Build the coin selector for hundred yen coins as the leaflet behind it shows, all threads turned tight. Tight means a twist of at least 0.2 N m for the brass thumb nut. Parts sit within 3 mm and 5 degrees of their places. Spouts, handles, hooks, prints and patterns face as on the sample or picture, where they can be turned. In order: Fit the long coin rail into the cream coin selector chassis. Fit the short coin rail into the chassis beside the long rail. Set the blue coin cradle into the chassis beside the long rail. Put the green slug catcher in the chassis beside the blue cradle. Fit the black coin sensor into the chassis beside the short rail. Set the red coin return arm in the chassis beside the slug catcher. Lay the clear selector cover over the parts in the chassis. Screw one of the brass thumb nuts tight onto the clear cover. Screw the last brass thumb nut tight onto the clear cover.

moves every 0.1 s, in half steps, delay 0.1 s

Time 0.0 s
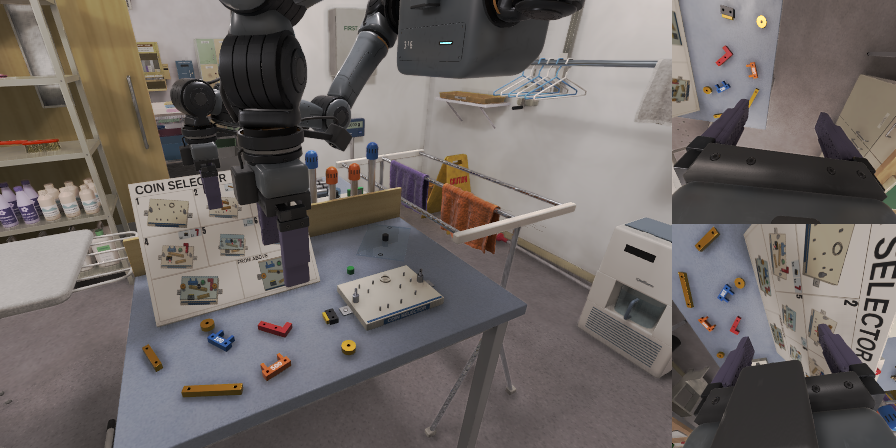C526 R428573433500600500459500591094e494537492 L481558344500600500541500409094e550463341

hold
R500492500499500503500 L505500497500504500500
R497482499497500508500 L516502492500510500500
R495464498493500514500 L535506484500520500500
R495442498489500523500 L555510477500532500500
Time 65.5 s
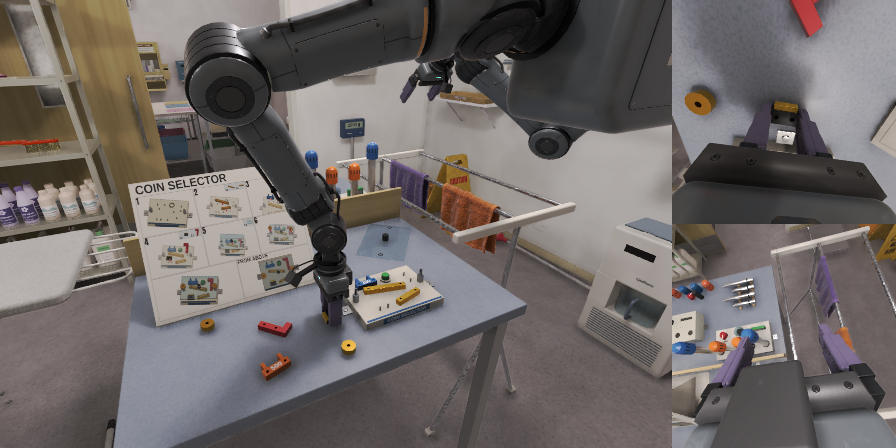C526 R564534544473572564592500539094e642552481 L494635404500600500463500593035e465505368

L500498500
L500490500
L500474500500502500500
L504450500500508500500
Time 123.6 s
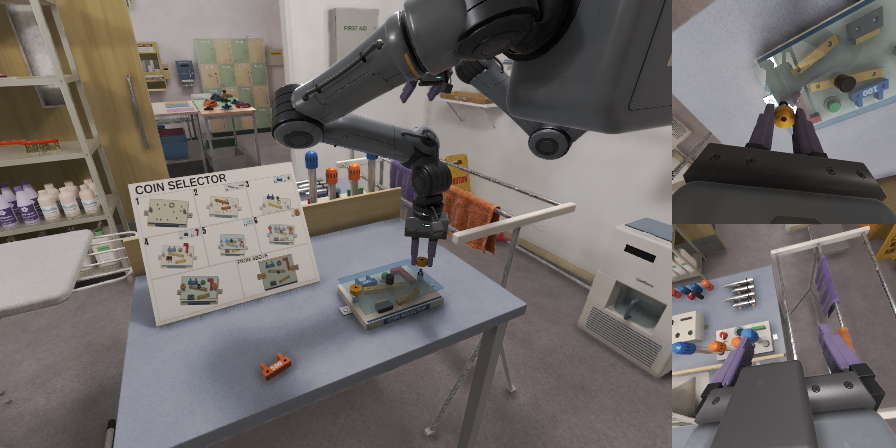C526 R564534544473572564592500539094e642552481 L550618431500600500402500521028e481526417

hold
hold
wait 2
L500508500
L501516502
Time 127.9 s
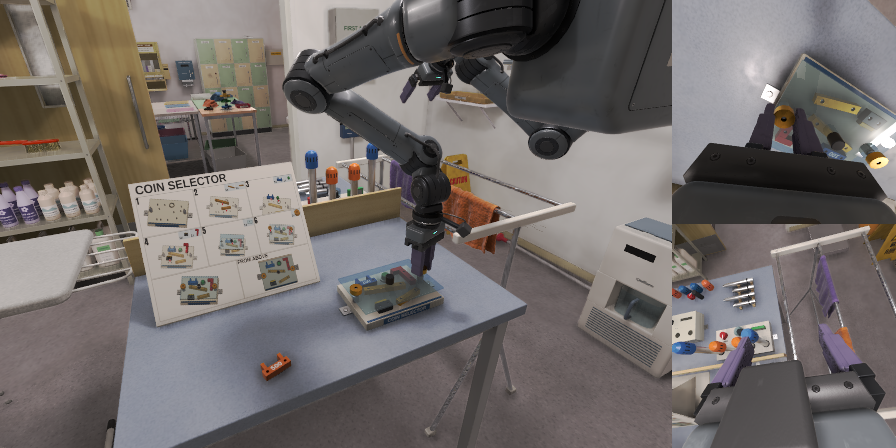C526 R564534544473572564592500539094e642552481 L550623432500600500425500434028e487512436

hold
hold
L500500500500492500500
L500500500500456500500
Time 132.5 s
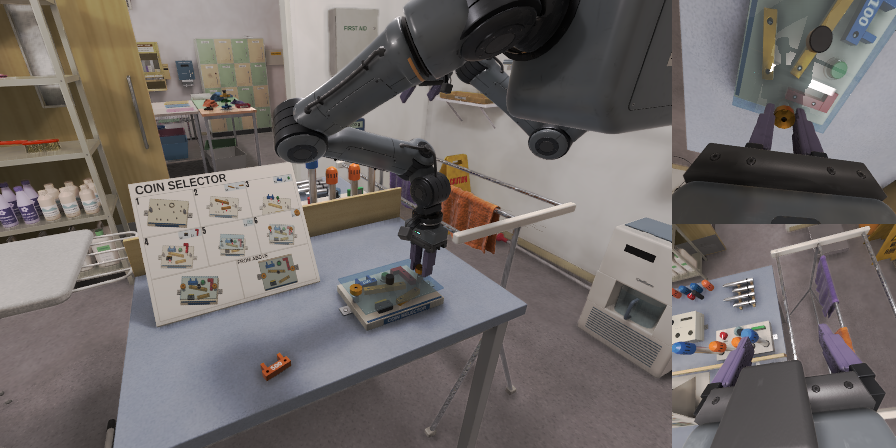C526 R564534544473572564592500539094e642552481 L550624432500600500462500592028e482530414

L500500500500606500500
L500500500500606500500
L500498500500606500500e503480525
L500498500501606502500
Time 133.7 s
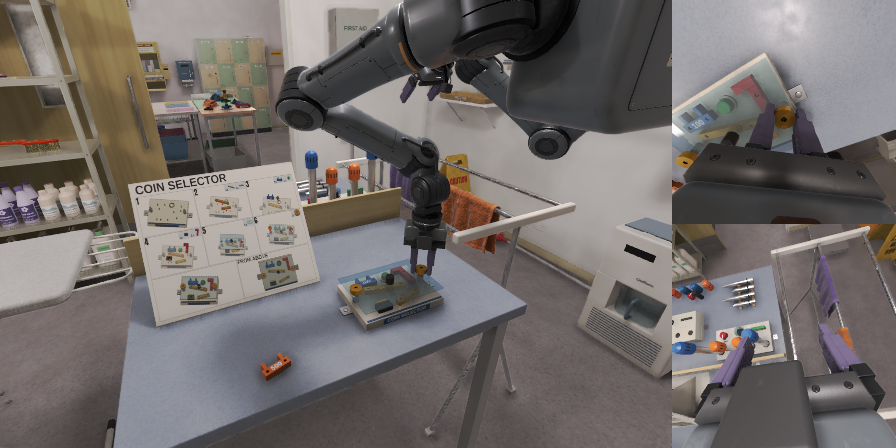C526 R564534544473572564592500539094e642552481 L550624432500600500590500456028e484518429

L500498500501606502500
L500498500500606500500e500500500
L500498500500606500500
L500498500500606500500e501498502
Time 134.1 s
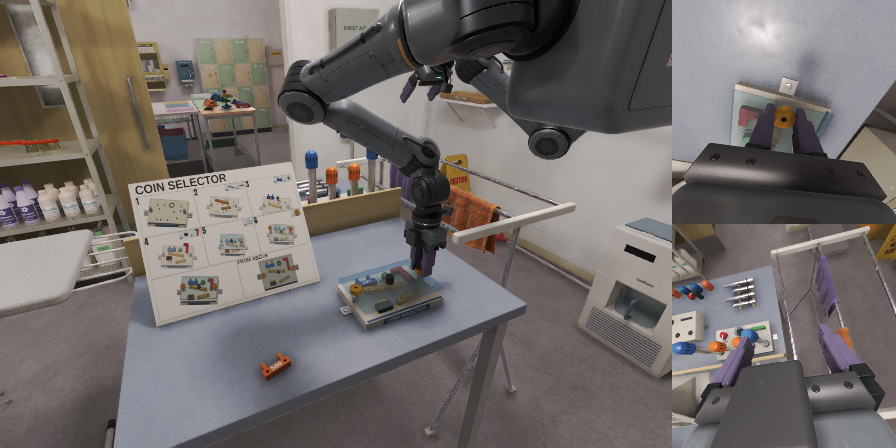C526 R564534544473572564592500539094e642552481 L550624432500600500540500408028e484517430

L500498500500606500500e500498500
L500498500500606500500
L500498500500606500500
L500498500500598500510
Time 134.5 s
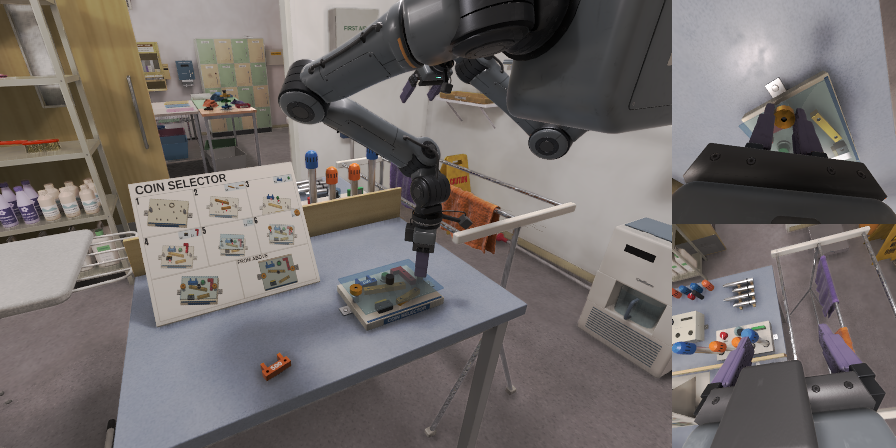C526 R564534544473572564592500539094e642552481 L550624432500600500453500412028e486515433

L500498500500562500509
hold
hold
L498498501500492500500
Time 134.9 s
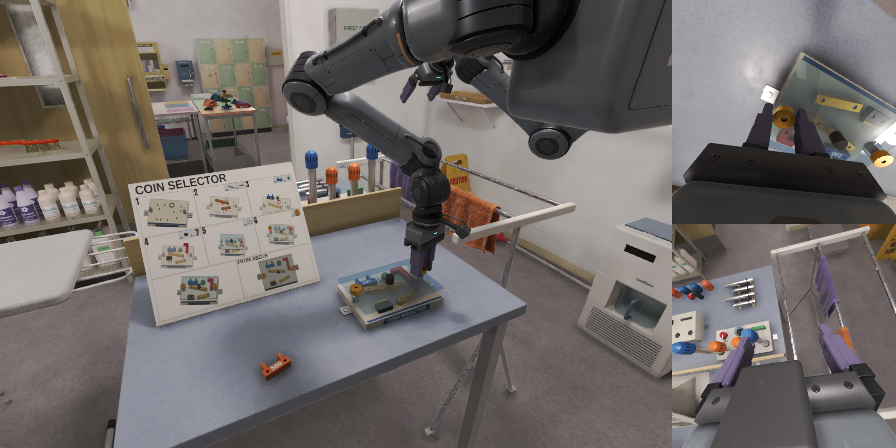C526 R564534544473572564592500539094e642552481 L550624432500600500424500435038e487513435

L498500501500456500500
L500500500500416500500
L500500500500396500500
L500500500500394500500
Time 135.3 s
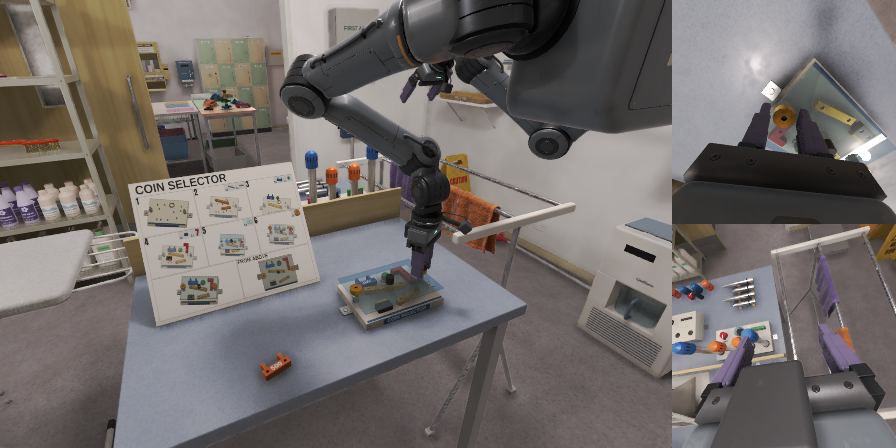C526 R564534544473572564592500539094e642552481 L550623432500600500458500409038e484517431

L500502500500394500500
L500502500501394502500
L500500500501394502500
L500500500502394499500e494516478
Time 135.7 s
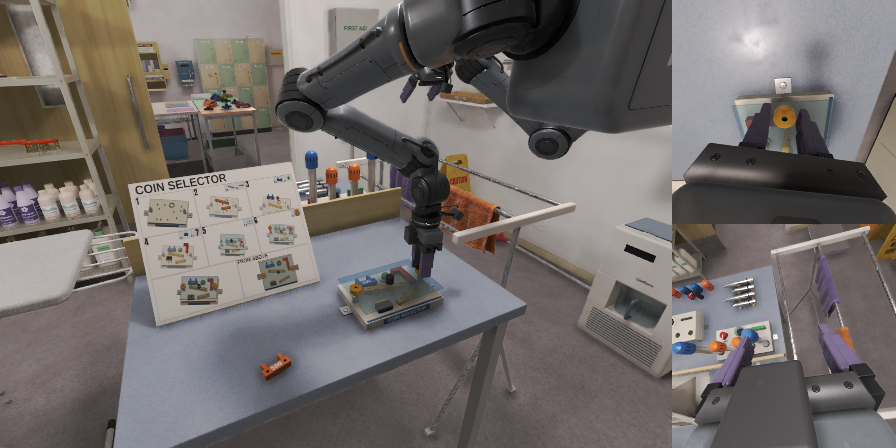C526 R564534544473572564592500539094e642552481 L550624432500600500536500407037e483522425

L500500500502394499500
L500498500500394500500
L502500499500394500500
L500500500500394500500
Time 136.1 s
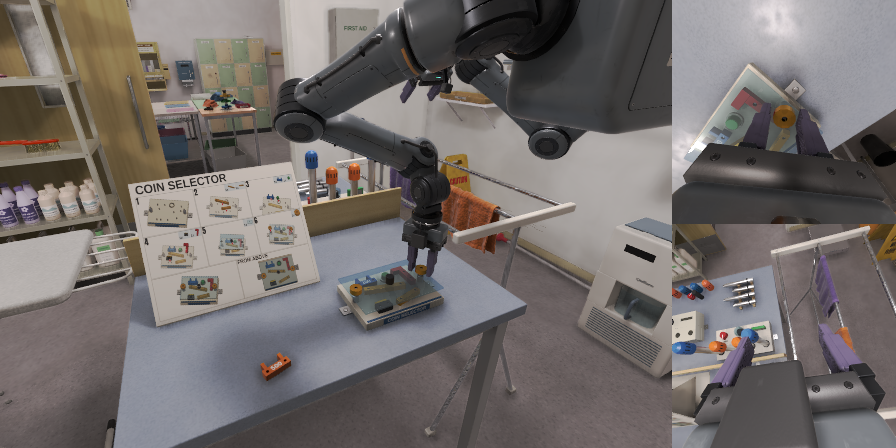C526 R564534544473572564592500539094e642552481 L550624432500600500592500462037e482526420

L500500500500394500500
L500500500500394500500
L500500500500394500500e500514485
L500500500500394500500
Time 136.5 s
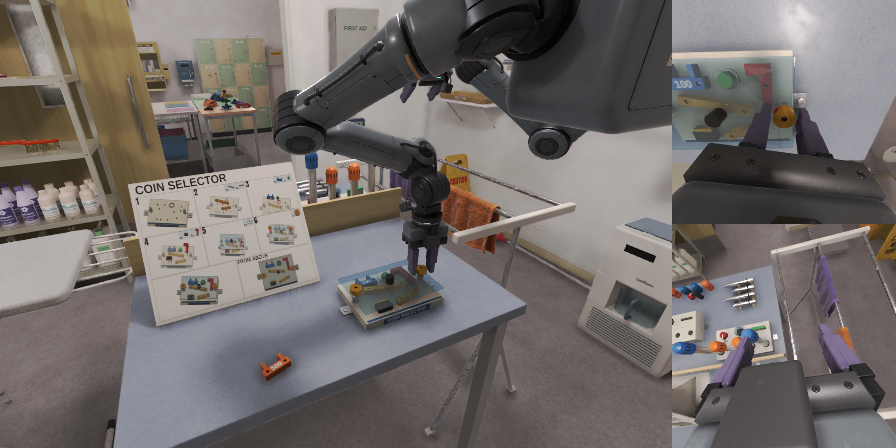C526 R564534544473572564592500539094e642552481 L550624432500600500592500540037e482530415

L501500502500394500500
L499502498500394500500
L499502498501394502500
L500500500501394502500
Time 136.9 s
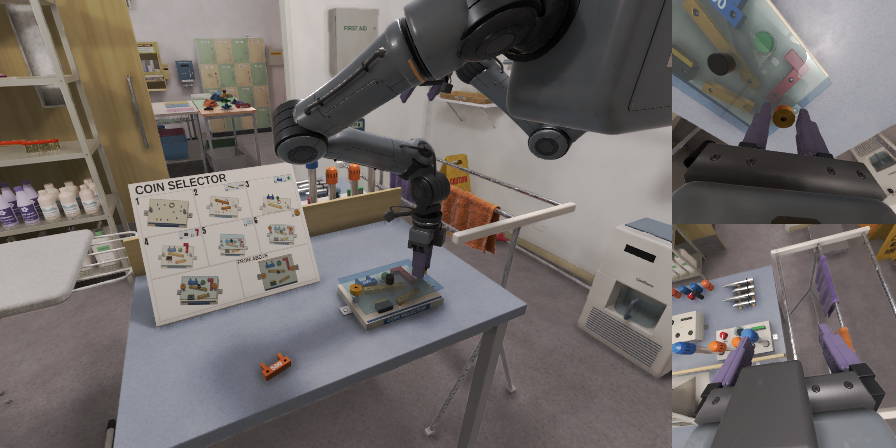C526 R564534544473572564592500539094e642552481 L550624432500600500544500590037e482533411

L503500501500394500500e503510488
L500500500500396500500e499500498
L498500501500396500500e497496503
L500500500500394500500
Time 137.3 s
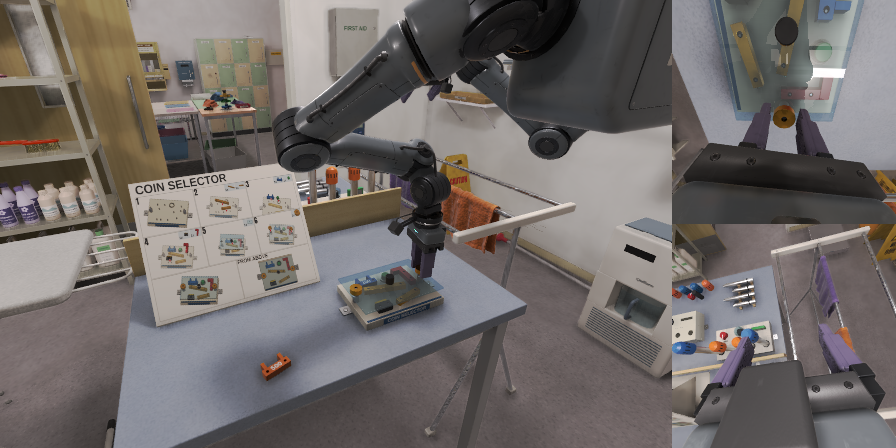C526 R564534544473572564592500539094e642552481 L550624432500600500466500594037e482535409

L500500500500394500500e499496503
L502500499500400500500e498494505
L499498503502438499500
L500500500500478500500
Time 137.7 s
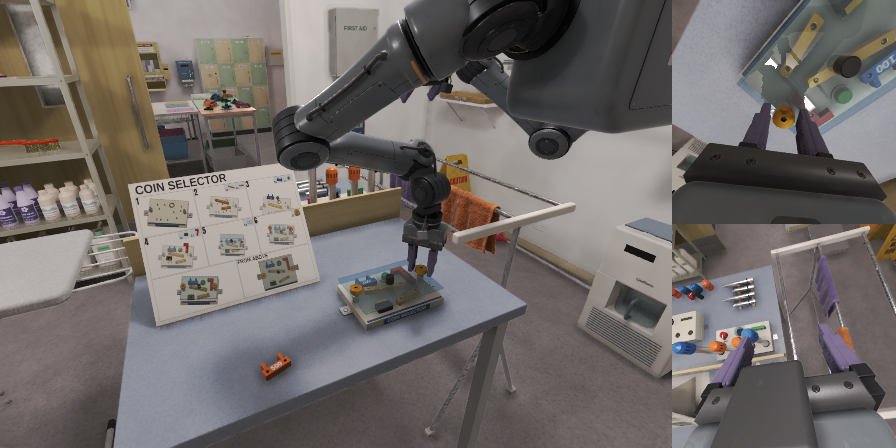C526 R564534544473572564592500539094e642552481 L550624432500600500407500537037e482535409

hold
L501500502500502500463
hold
hold
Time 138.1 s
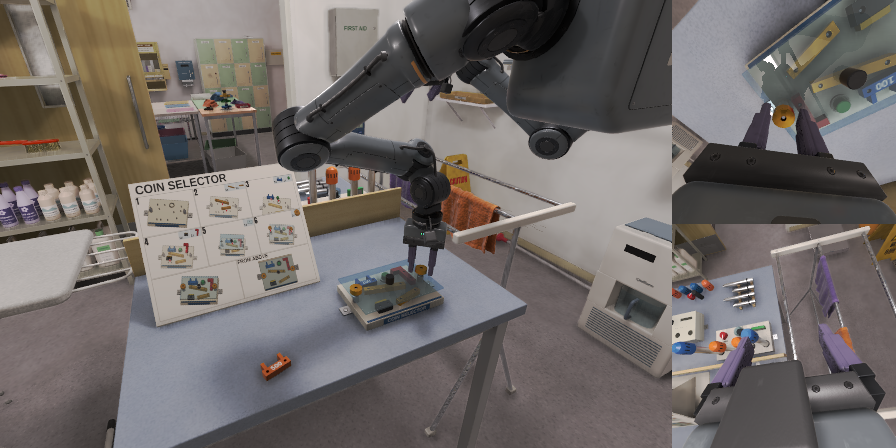C526 R564534544473572564592500539094e642552481 L550624432500600500406500533037e482535409

hold
hold
hold
hold
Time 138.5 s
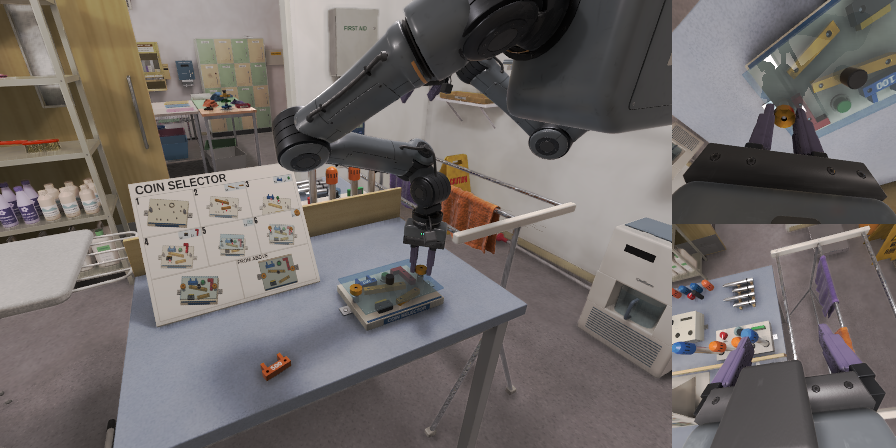C526 R564534544473572564592500539094e642552481 L550624432500600500406500534028e482535409

hold
L500500500500544500500
L500500500500588500500
L500500500500604500500e497484521
L500500500500606500500
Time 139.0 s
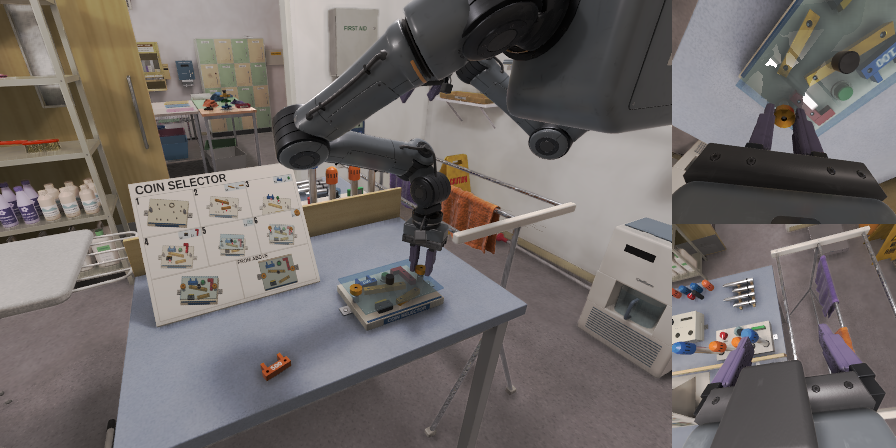C526 R564534544473572564592500539094e642552481 L550624432500600500422500562028e482534410

L498500501500606500500
L498500501500606500500
L498500501500606500500e502480523
L498500501500606500500
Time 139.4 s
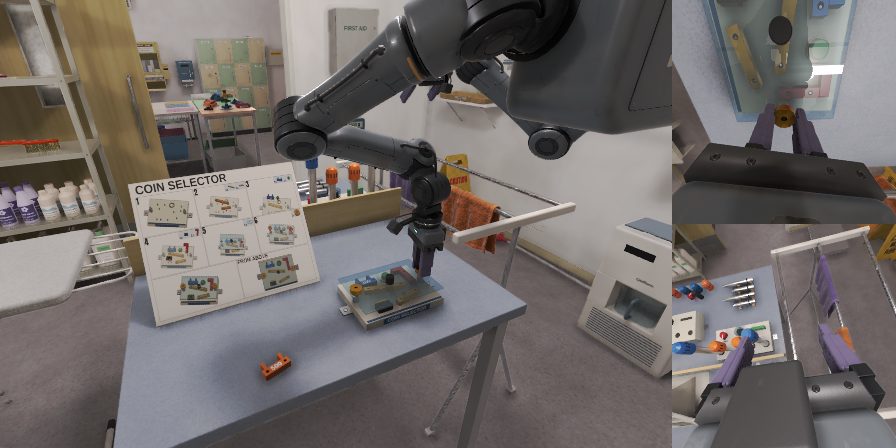C526 R564534544473572564592500539094e642552481 L550624432500600500501500600028e482529416

L498500501500606500500
L498500501500606500500
L498500501501606502500e504480527
L498500501501606502500
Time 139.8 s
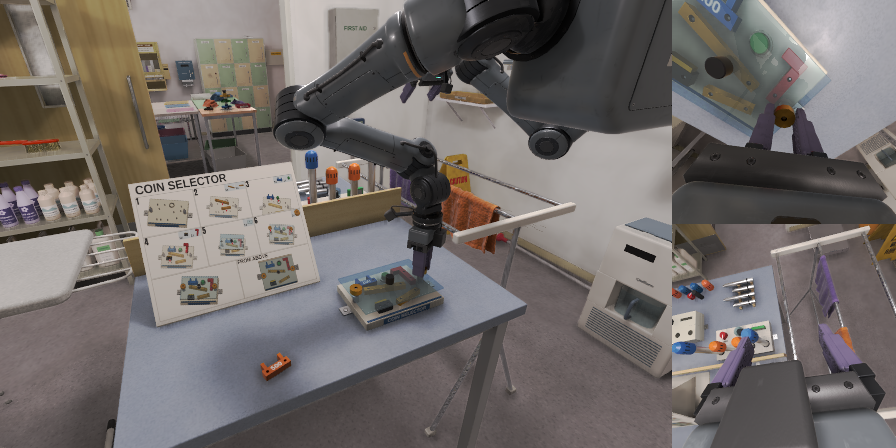C526 R564534544473572564592500539094e642552481 L550624432500600500565500576028e482526419

L498500501500606500500
L498498501501606502500
L498498501501606502500e509478529
L501498502501606502500
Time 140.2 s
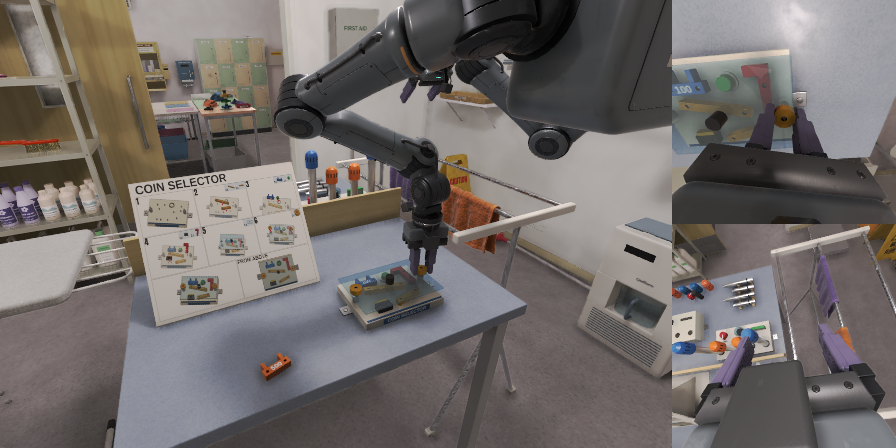C526 R564534544473572564592500539094e642552481 L550624431500600500600500495028e483521426

L501498502500606500500
L501498502500606500500
L500498500501606502500e504494509
L500498500500606500500
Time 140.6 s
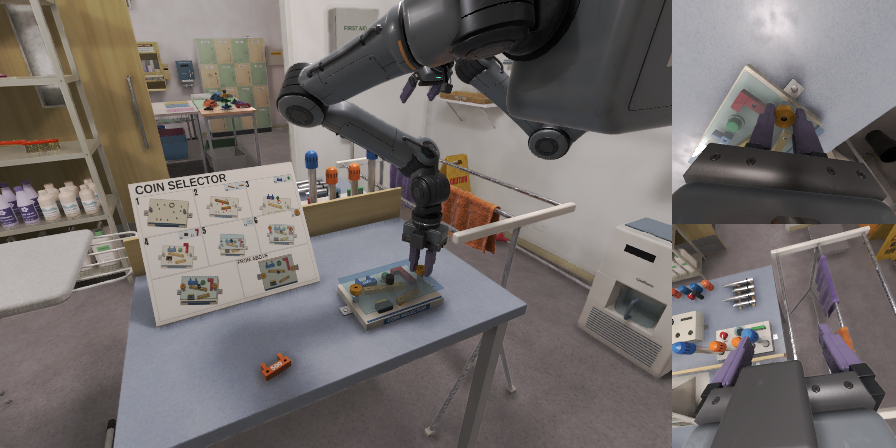C526 R564534544473572564592500539094e642552481 L550624432500600500566500425028e484518430

L500498500500606500500e501498502
L500498500500606500500
L500498500500606500500e499502498
L500498500500608500500
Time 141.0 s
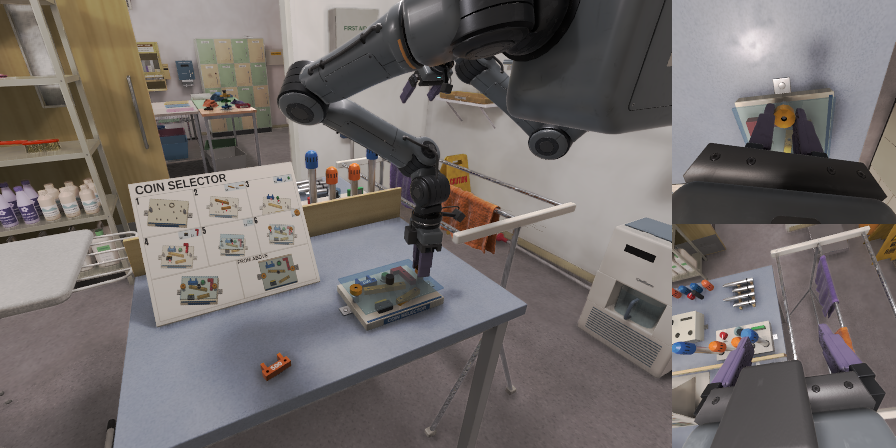C526 R564534544473572564592500539094e642552481 L550624432500600500502500400028e484517431

L500498500500606500500
L500498500500598500510
L500498500500562500509
hold
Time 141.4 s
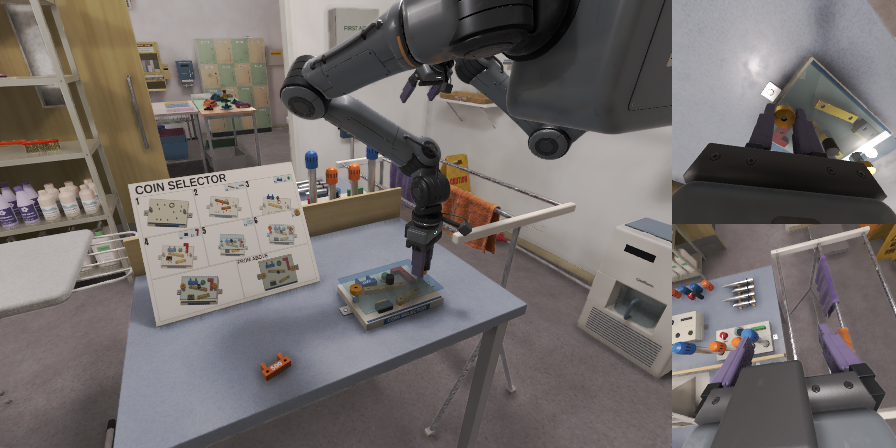C526 R564534544473572564592500539094e642552481 L550624432500600500426500432028e486514434

hold
hold
hold
L500500500500492500500
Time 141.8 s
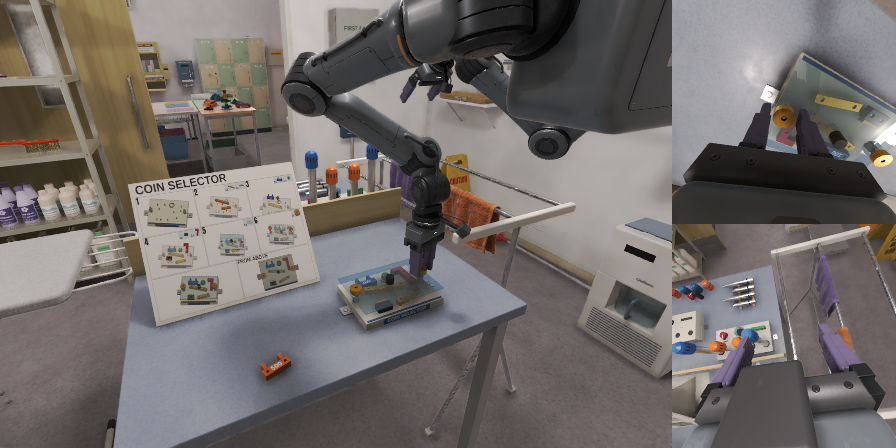C526 R564534544473572564592500539094e642552481 L550624432500600500424500435037e486514434

L500500500500456500500
L500500500500418500500
L500500500500400500500
L500500500500398500500
